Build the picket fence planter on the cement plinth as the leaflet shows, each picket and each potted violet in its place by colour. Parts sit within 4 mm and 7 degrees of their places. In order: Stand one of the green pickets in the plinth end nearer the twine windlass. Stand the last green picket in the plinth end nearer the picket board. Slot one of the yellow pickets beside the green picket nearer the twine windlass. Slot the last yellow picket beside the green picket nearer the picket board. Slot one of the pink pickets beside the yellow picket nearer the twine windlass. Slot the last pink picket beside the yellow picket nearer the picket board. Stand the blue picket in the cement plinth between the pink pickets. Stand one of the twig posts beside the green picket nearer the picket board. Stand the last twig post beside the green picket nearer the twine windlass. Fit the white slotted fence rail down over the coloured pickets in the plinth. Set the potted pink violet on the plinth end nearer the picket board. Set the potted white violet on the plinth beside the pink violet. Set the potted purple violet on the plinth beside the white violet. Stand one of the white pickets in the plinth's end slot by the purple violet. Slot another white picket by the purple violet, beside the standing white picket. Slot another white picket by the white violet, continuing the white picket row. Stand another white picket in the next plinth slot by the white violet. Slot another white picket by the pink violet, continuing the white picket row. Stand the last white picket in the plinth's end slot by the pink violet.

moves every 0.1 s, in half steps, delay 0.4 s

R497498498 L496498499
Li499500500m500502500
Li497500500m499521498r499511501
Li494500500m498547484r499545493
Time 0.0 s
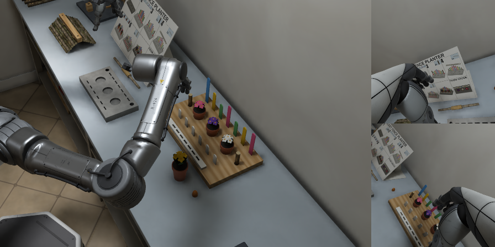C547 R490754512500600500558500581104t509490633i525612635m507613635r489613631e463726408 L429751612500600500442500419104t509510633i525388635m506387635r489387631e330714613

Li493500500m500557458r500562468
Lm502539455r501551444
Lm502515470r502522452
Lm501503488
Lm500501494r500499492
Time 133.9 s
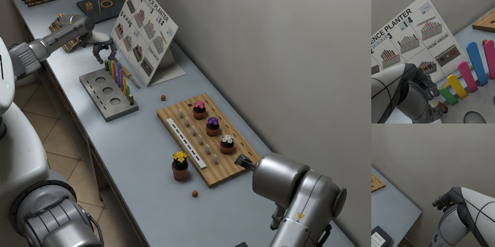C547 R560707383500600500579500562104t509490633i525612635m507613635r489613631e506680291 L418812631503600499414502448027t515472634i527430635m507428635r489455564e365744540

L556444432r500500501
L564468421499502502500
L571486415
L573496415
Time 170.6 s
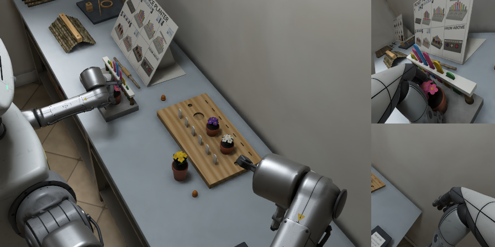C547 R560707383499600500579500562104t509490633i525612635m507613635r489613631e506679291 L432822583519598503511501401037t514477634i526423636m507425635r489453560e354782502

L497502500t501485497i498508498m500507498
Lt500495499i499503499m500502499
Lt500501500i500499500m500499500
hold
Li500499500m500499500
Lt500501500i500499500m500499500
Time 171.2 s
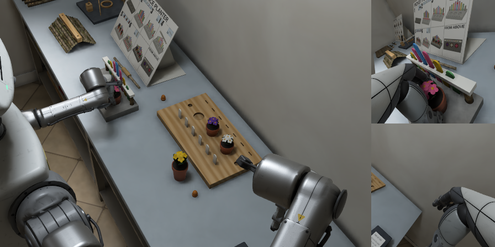C547 R560707383499600500579500562104t509490633i525612635m507613635r489613631e506679291 L432823583519598504511501401037t514477634i526423635m507425635r489453560e354782502

Lt500503500i500497500m500497500
L498498499t499507500i500493500m500492500r500501503
Lt499509500i500490500m500489500r500503506
Lt499508500i500492500m500490500r500503507
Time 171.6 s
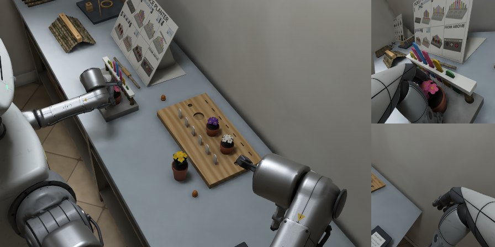C547 R560707383499600500579500562104t509490633i525612635m507613635r489613631e506679291 L432823583519598503511501401041t514479634i526421635m507423635r489453560e354782502

Lt499504500r500502506
Lt500501500i499498500r500500504
L497496500r500500503
L497482500e496494512
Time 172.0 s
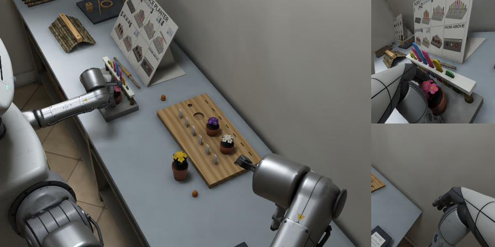C547 R560707383500600500579500562104t509490633i525612635m507613635r489613631e506679291 L432823583519598503511501401058t512487634i526412635m507413635r489455565e354782502

L497466500
L498454499
L498442499
L500420500500502500500
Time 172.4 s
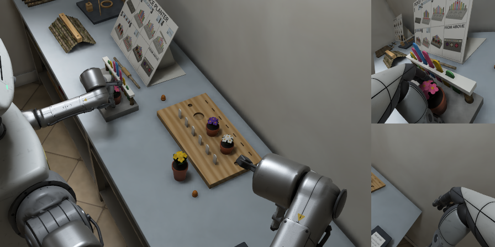C547 R560707383499600500579500562104t509490633i525612635m507613635r489613631e506679291 L432823583519598503511501401063t512489634i525409635m507409635r489456571e354782502

L507404498499504502500e508478536
L529408484497506500500e524480535
L552424471498508499500e541486528
L574454458500512500500e557496517
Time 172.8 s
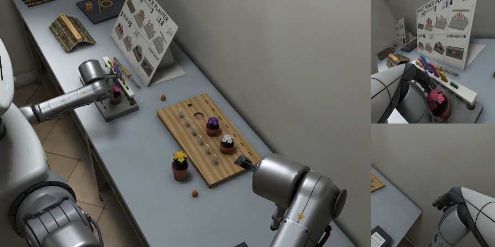C547 R560707383500600500579500562104t509490633i525612635m507613635r489613631e506679291 L432812583519598504511501401063t512489634i525409635m507409635r489457571e353781505

L590482450499514502500e567502507
L595496446497514500500e570504503
L596498445498514499500e568502499
L595498446498516499500
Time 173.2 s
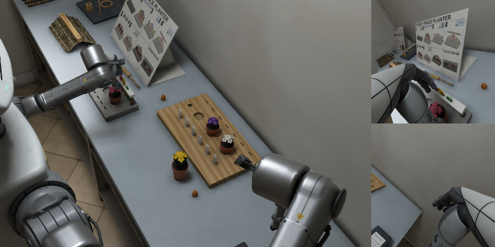C547 R560707383500600500579500562104t509490633i525612635m507613635r489613631e506679291 L440794579520598503506501400063t512489634i525409635m507409635r489457571e357777511

L595498446498518499500
L595500446500518497500
L594500448501518498500
L592500447500518500500e568490496
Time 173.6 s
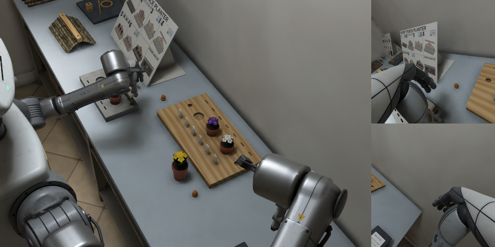C547 R560707383500600500579500562104t509490633i525612635m507613635r489613631e506679291 L461793567519598500495501400063t512489634i525409635m507409635r489457571e371778511

L592498447498518499500e568486496
L594498448500518497500e569484491
L595498446500518497500e571482488
L592498447498516499500
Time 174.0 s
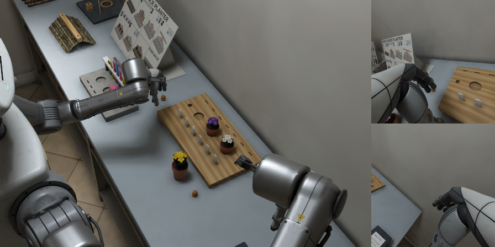C547 R560707383500600500579500562104t509490633i525612635m507613635r489613631e506679291 L482793555519598497482501402063t512489634i525409635m507409635r489457571e386777509

L592498447498516499500
L594498448500516497500
L595498446500516497500e572468484
L593498445500514497500e568456499
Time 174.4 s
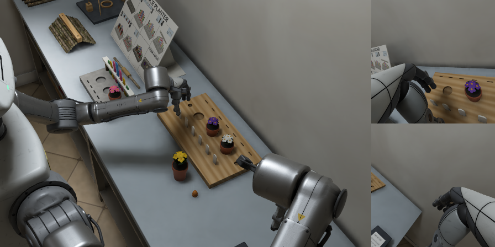C547 R560707383500600500579500562104t509490633i525612635m507613635r489613631e506679291 L503793543518598494469500405063t512489634i525409635m507409635r489457571e401774508

L591502448500514497500e567446507
L579518457500512497500e560452500
L564534465500508497500e550468483
L536542479500506497500
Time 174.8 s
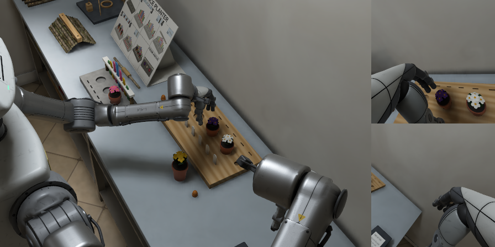C547 R560707383500600500579500562104t509490633i525612635m507613635r489613631e506679291 L525793531517598491458499409063t512489634i525409635m507409635r489457571e417769504

L513540490
L498524499
hold
hold
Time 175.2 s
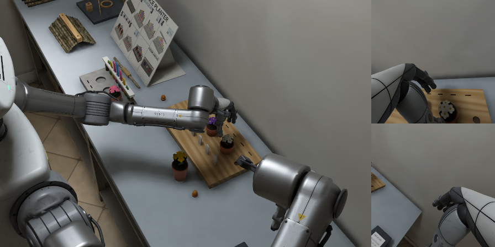C547 R560707383500600500579500562104t509490633i525612635m507613635r489613631e506679291 L541799522517598490451500413063t512489634i525409635m507409635r489457571e430759503

hold
L497516500
L497536500
L497550500
